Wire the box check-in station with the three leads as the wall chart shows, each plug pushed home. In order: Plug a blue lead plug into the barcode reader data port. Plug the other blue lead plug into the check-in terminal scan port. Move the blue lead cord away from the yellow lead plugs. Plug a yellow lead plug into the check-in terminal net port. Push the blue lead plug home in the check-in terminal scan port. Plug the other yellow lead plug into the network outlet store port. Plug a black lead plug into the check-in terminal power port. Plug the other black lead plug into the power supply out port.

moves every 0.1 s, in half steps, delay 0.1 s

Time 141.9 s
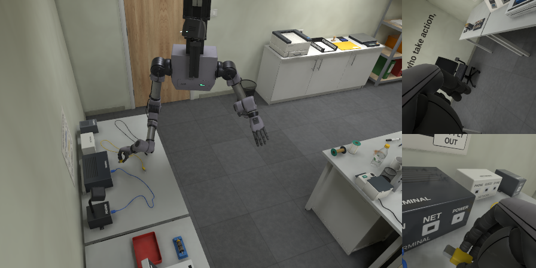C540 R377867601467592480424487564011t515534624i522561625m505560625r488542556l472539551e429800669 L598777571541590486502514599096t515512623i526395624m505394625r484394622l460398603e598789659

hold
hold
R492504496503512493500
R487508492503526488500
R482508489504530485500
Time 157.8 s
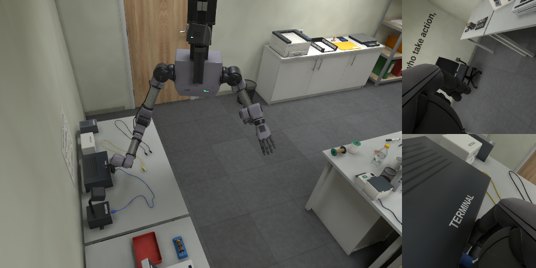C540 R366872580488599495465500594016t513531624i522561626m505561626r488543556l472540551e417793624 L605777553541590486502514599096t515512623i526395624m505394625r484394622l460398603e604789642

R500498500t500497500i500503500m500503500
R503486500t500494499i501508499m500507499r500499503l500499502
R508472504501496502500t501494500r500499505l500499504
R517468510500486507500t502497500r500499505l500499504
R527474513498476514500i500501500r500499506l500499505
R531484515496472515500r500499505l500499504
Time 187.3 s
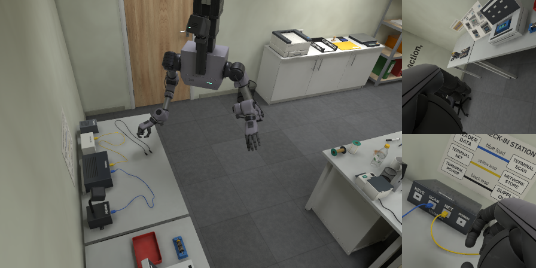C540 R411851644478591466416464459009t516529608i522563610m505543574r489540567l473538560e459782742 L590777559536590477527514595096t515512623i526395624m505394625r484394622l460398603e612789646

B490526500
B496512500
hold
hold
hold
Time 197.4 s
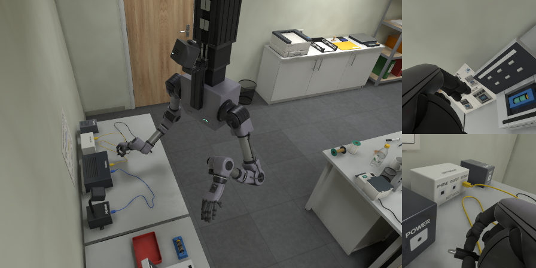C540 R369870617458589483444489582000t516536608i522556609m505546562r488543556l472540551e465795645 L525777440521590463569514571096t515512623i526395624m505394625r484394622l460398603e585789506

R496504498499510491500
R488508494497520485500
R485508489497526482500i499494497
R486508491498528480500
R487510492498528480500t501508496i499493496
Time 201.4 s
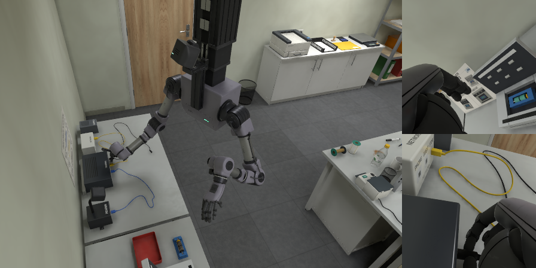C540 R356876610467594488499513599000t514537608i522556610m505545563r488543556l472540551e440796619 L526777440521590463569514571096t515512623i526395624m505394625r484394622l460398603e585789506

R479490488500502503500
R476492488
R476492488
R475490486
R475490486
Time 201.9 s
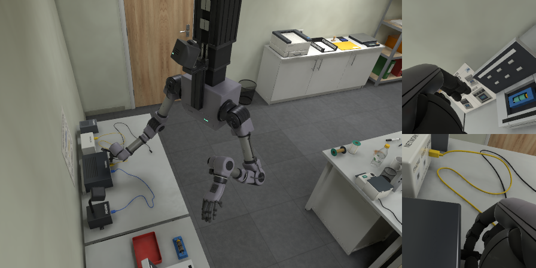C540 R355876610466593489501512599000t513538608i522556610m505545563r488543556l472540551e439795618 L526777440521590463569514571096t515512623i526395624m505394625r484394622l460398603e585789506

Rt506518489i499480486
hold
hold
R482492489
R479494488
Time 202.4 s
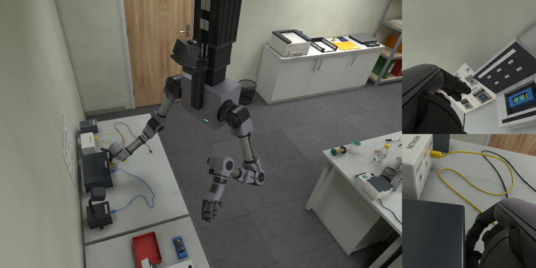C540 R354876609466593489501512599000t512538607i522556610m505545563r488543556l472540551e439795617 L526777440521590463569514571096t515512623i526395624m505394625r484394622l460398603e585789506

R476494488
hold
R478492486
hold
hold
R483494490498496501500
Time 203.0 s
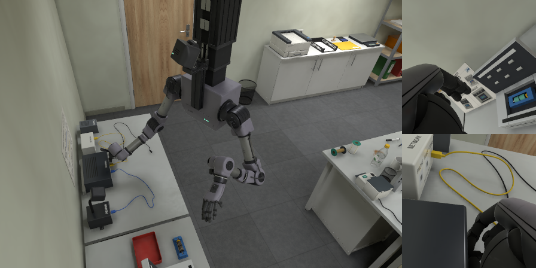C540 R353876609466593489501512599000t511538607i522556610m505545563r488543556l472540551e438795616 L526777440521590463569514571096t515512623i526395624m505394625r484394622l460398603e585789506

R489496491498494501500
R494498495
R499500498
R502500499498498501500
R504500499
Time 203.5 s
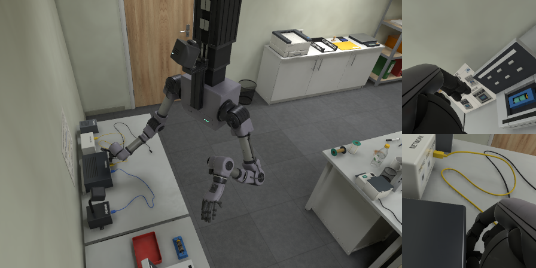C540 R354876609466593487498513599000t512538607i522556610m505545563r488543556l472540551e439795618 L525777440521590463569514571096t515512623i526395624m505394625r484394622l460398603e585789506

R504502499
Rt506517490i499482487m500500499
Rt505515491i499484489
Rt505516491
Rt504513493i499486491
R504500499t502505498i500495497
Rt500499500i500500501
Ri500501500
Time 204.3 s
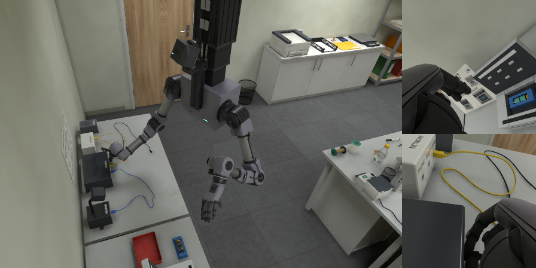C540 R354876610466593487498513599000t512537608i522556610m505545562r488543556l472540551e440796619 L525777440521590463569514571096t515512623i526395624m505394625r484394622l460398603e585789506

R502502499t500499500
Rt500499500i500501499
R502498499t500497500i500503500
R504484499500498500500t501492500i501507499m500499504r500499503l500499502
R507470503503496500500t502490501i501511499m500499506r500499505l500499504
R511468509507484503500t502492501i501508500m500501507r500499505l500499504
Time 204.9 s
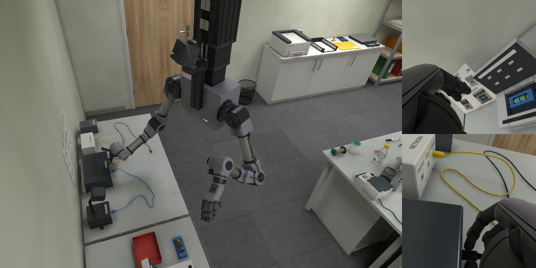C540 R355874609466593486497513599005t512533608i522561610m505544563r488542556l472540551e441796620 L525777440521590463569514571096t515512623i526395624m505394625r484394622l460398603e585789506

R518472511508472504500t502496500i500503500m500500506r500499506l500499505
R522480514508466504500m500500506r500499505l500499504
R518484511508466504500t501500500i500499500m500499504r500499504l500499504
R517486510511464505500
R519488509511464505500m500500501
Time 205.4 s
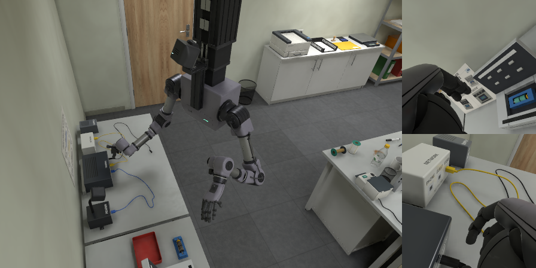C540 R359868612466593485474506596015t515525608i523568609m505544573r489540565l473538558e450797632 L525777440521590463569514571096t515512623i526395624m505394625r484394622l460398603e585789505

R520488510511464505500r500500501
R518488511508466504500
R518488511508464504500
R520488510509464506500
R520488510509466506500
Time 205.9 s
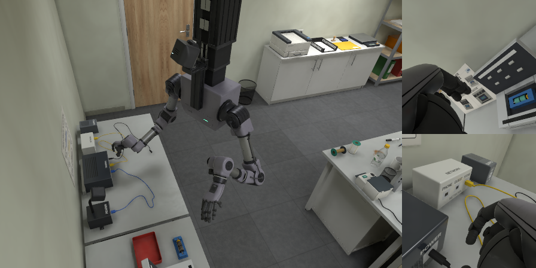C540 R364864614468593483444496583015t515525608i523567609m505544574r489540566l473538559e458795645 L525777440521590463569514571096t515512623i526395624m505394625r484394622l460398603e585789505

R517488510508468504500
R510492507506478501500
hold
hold
R505498486501484504500t500501500i500498500
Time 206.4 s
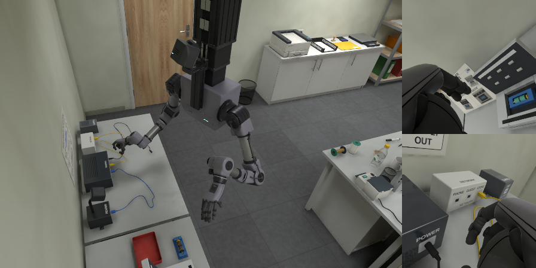C540 R368862616470594482428490568015t515525608i523567609m505544574r489540566l473538559e462791653 L525777440521590463569514571096t515512623i526395624m505394625r484394622l460398603e585789506

R512494476502470506500t500502500
R516494471503462508500t501505498i500495498m500500499r500500499l500500499
R515494469501462509500t500501500i500499500m500500501r500499500l500499500
R515494469502462506500t500501500m500500501r500499500
R515492469502462506500t500505498i499495498m500500499r500500499l500500499
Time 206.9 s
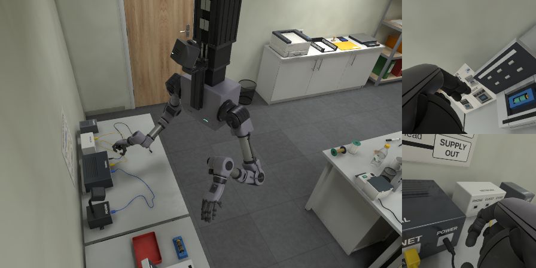C540 R370861610470593477414484549010t516529608i522564608m505544574r489540566l473538559e465790656 L525777440521590463569514571096t515512623i526395624m505394625r484394622l460398603e585789506

R513492471502462506500t500499500i500499500m500500499r500501500l500501500
R513494471500462507500t500501500i500499500
R514494468500462507500t499498502i500502502m500500501r500500501l500500501
R515494467502462506500t500500501
R516492461503462508500
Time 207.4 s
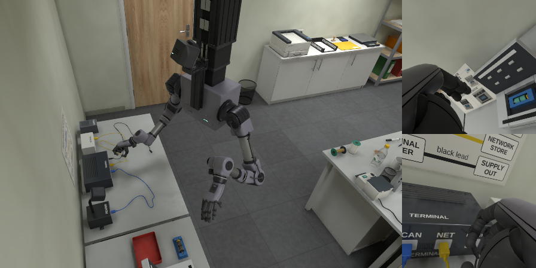C540 R374859602474591469404478516009t516530608i522563609m505544574r489540566l473538559e466787661 L525777440521590463569514571096t515512623i526395624m505394625r484394622l460398603e585789506

R520490453503460508500
R524490448502462506500
R526490444502462506500
R523490446499466506500
R521490450501470504500
